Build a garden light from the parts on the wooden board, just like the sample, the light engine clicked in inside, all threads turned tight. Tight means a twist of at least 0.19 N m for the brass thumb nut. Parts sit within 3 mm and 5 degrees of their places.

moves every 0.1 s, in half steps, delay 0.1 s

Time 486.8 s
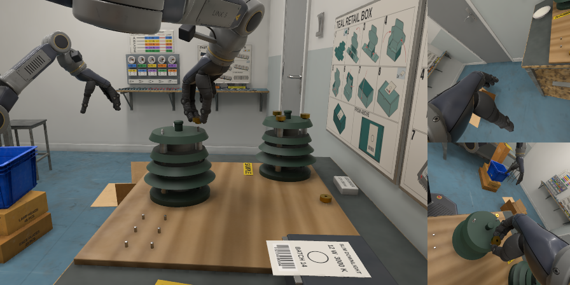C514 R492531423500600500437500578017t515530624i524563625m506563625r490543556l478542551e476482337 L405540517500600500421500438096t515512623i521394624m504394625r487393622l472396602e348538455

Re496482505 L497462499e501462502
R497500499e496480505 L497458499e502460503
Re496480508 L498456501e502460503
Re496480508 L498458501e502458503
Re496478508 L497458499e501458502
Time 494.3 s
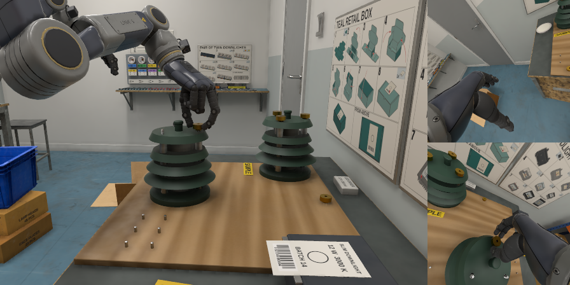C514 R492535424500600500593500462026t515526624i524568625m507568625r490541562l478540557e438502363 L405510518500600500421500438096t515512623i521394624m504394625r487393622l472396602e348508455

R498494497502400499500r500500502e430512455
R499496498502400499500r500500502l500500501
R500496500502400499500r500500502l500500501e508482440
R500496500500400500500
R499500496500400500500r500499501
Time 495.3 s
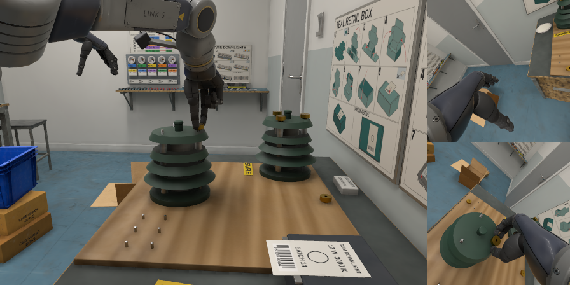C514 R492534423501600499505501600026t515526624i524568625m507568625r490540566l478540559e449487334 L405510517500600500421500438096t515512623i521394624m504394625r487393622l472396602e348508455

R499496503501398502500
R498496501501398502500
R498496501500400500500
R498498501500400500500e560450590
R498498501500400500500
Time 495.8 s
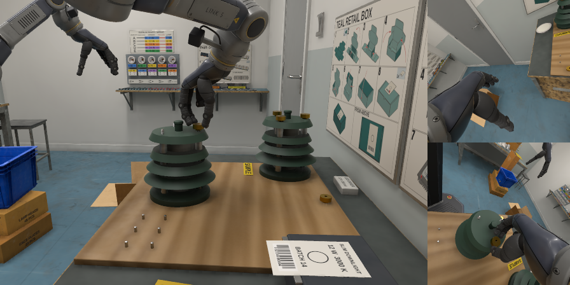C514 R492534423500600500421500561026t515526624i524568625m507568625r490540566l478540559e469475350 L405510517500600500421500438096t515512623i521394624m504394625r487393622l472396602e348508455

R498498501500400500500
R497498499500400500500e523462590
R497498499499404498500
R497498499499434498500
R497498499500474500500
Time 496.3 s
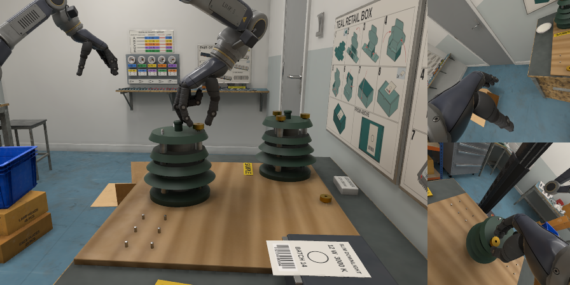C514 R492534423500600500404500471026t515526624i524568625m507567625r490540566l478540559e478464373 L405510518500600500421500438096t515512623i521394624m504394625r487393622l472396602e348508455

hold
hold
R499506498t500502500i500499500m500498500
R499508498500502500500t500505500i500497500m500496500
R497506499500510500500m500496500
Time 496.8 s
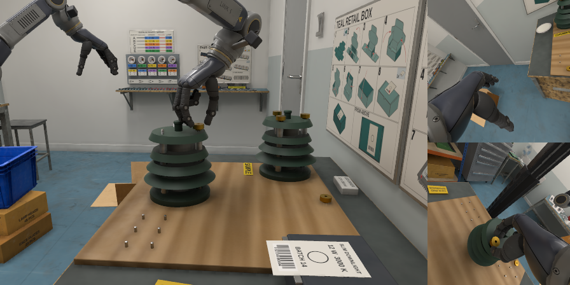C514 R492534423500600500408500460026t515526624i524567625m507567625r490540566l478540559e478463376 L405510517500600500421500438096t515512623i521394624m504394625r487393622l472396602e348508455

R497500499500524500500t500505500i500497500m500496500
R498498497499558498500t500499500i500496500m500496500e498512461
R498500497501592497500m500501500
R498500497502606499500t501505499i499500500m499499499
R498500497503610501500t502513497i499500499m499497498r500501498l501500499e465540403
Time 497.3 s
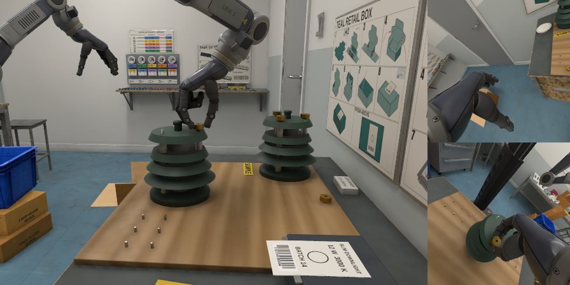C514 R492535423501600499400501502020t515527625i524563625m507563626r490540566l478540559e477467367 L405510518500600500421500438096t515512623i521394624m504394625r487393622l472396602e348508455

R499500498500610500500t501516495i499496498m499492497r500500497l501500497
R497498499500608500500t502514496i499494498m500491497r500500497
R497498499502608499500r500500497e429550418
R497500499502608499500t501510497i499495499m500492497r500500497l501500498
R496500498500606500500t500512497m499491497r500500497l501501498
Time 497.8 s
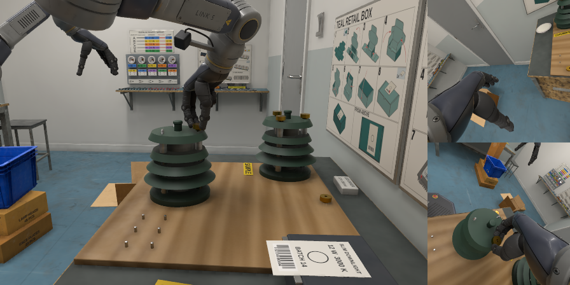C514 R492535423500600499451501587017t515531624i524563624m506565625r490540562l479540556e462480341 L405510517500600500421500438096t515512623i521394624m504394625r487393622l472396602e348508455

R497500499500604500500r500500497l500501498
R497500499500602500500r500501497l500500498
R497500499500600500500m500491497l500500498
R497500499499600498500
R500498500499602498500t501513496r499501498l500501498
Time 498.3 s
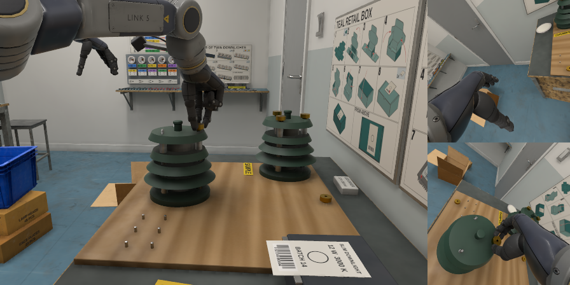C514 R491535423500600500546500589017t515531624i524563625m506564625r491541558l479540553e439494335 L405510517500600500421500438096t515512623i521394624m504394625r487393622l472396602e349508456

R500498500500602500500
R499500498498600501500e469528576
R498500497497598499500r500502499l500501499
R498502497497596499500e557494546
R498500497497598499500
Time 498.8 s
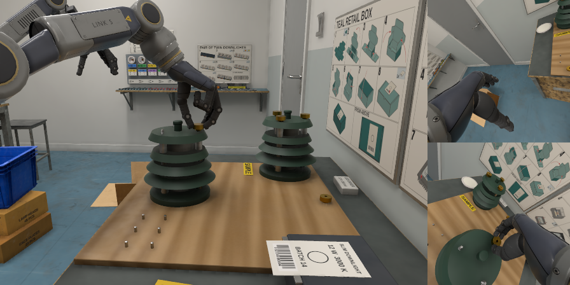C514 R492535424500600501599500514017t515531624i524562625m506564626r490542556l478541551e425505354 L405510518500600500421500438096t515512623i521394624m504394625r487393622l472396602e348507456

R499500496498602501500 L498498497
R499498498500596500500
R497498499499558498500
hold
R498498497501502502500t500511497i499496499m500493497
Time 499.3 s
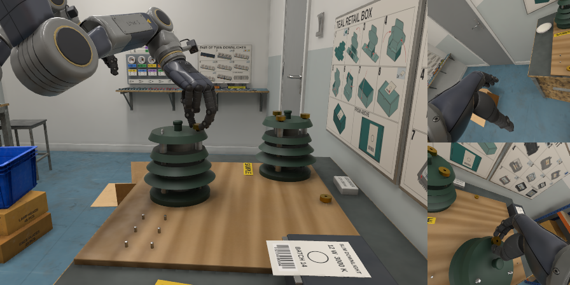C514 R492535424501600500578499437017t515531624i524563625m506564626r490543556l478542550e442501369 L405510518500600500421500438096t515512623i521394624m504394625r487393622l472396602e348508455

Rt500509497i499497499m500494497
Rt500510497m500493497
Rt500508498m500495498
R498498497500498500500t500502500i500499500m500498500
R498496497500486500500t500499500i500501500m500501500e501500487
R498496497500450500500t500498500i500503500m500502500
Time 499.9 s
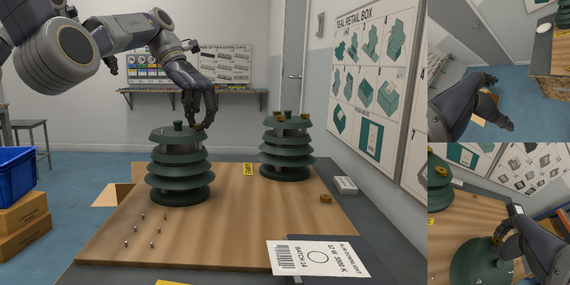C514 R492535424500600500578500437018t515530624i524563625m506564626r490543556l478542550e442501369 L405510518500600500421500438096t515512623i521394624m504394625r487393622l472396602e348508455

R498496497500416500500t500497500i500504500m500503500
R497496495500402500500m500503500e428520438
R496496498500400500500i500501500
R498496501500400500500t500499500r500498504l500498503e436508458
R501494502502398499500l500499503e474496450
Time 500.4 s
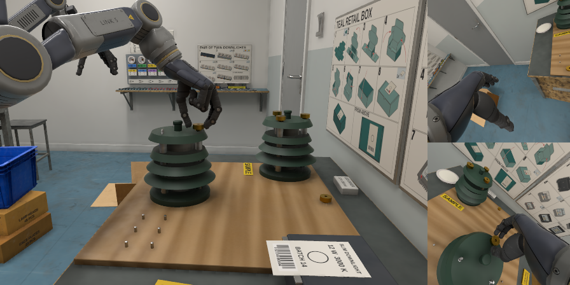C514 R491534423499600499600501505026t515527625i524567625m506568626r490543556l478542550e428505356 L404510517500600500421500438096t515512623i521394624m504394625r487393622l472396602e348508455

R500496500502398499500r500499504
R499498498502400499500r500499504l500500503
R498500497501400502500i500501501r500499505l500500503
R499500496501400502500r500499505l500500503
R501498497501400502500r500500502l501498503
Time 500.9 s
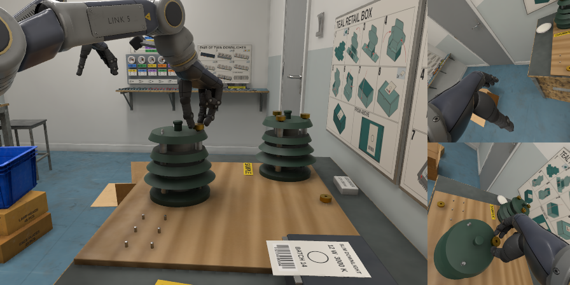C514 R491534423500600499553501585026t515526625i524567625m506568626r490540562l478541555e435497339 L405510517500600500421500438096t515512623i521394624m504394625r487393622l472396602e348508456

R502496499501400502500r500500502l501498503
R501496502501400502500
R499496503501400502500
R498496501501400502500
R498496501501400502500e573448571
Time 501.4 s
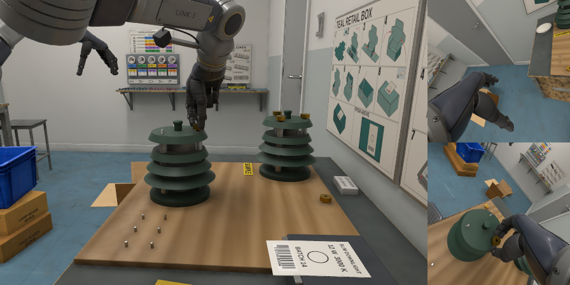C514 R492534423501600499462502592027t515526625i524568626m506568626r490540566l479539559e459482339 L405510517500600500421500438096t515512623i521394624m504394625r487393622l472396602e348508455

R498496501501400502500
R498498501500400500500
R498498501500400500500
R498498501500400500500e533456593
R497498499500400500500
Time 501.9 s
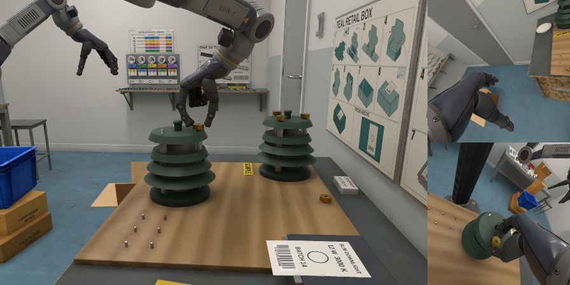C514 R492534423500600500402500522027t515526625i524568626m506568626r490540566l479539559e475469362 L405510517500600500421500438096t515512623i521394624m504394625r487393622l472396602e348507455

R497498499500410500500
R497498499500446500500
hold
hold
R499502498t500502500i500498500m500499500
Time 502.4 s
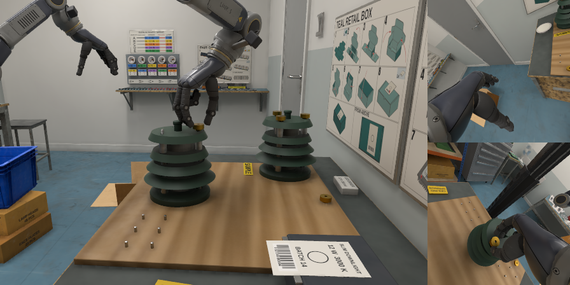C514 R492534423500600500408500460027t515526625i524568626m506568625r490540566l479539559e478463376 L405510518500600500421500438096t515512623i521394624m504394625r487393622l472396602e348507455

R497506499t500506500i500493500m500495500
R497508499
R497504499500510500500t500501500i500495500m500494500
R497500499500524500500t500504499i500497499m500499499
R496500498502558499500t501510497i499495498m500497498r500500498l500501499e500512460
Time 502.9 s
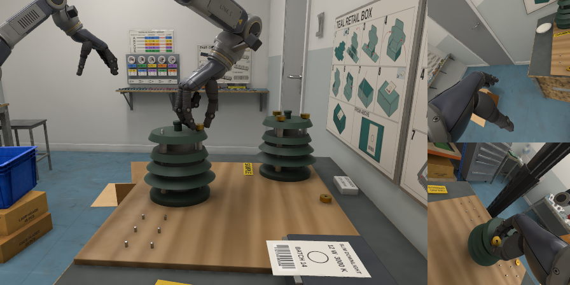C514 R492535423500600500407500463020t515528625i524563626m506564626r490540566l479539559e477464376 L405510518500600500421500438096t515512623i521394624m504394625r487393622l472396602e348507455

R498502497502592499500t502516495i499493497m500495497r500500497l501500497
R499500498500606500500m500494498l501501497
R497500499500608500500r500500497e464542406
R497500499499608498500i498494498m499493497r500500497l501500498
R497500499500610500500l500500498e437548408
